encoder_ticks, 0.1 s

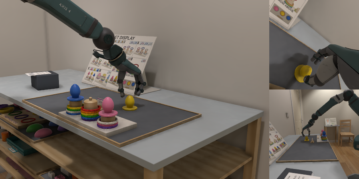R joints -27 29 95 19 0, 611 295 871, 0 0 -100, 89 45 0, 48, tips 15 15 124, 24 78 126, 7 78 125. Torso joints 488. Base. Camera 551 -781 1135, 7 97 -23, 100 -7 0
1744,2382,3130,2261,2049,48,15,15,124,24,78,126,7,78,125,488,0,0,2048

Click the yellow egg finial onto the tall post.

1743,2407,3143,2223,2049,48,16,15,124,24,78,126,7,78,125,488,0,0,2048
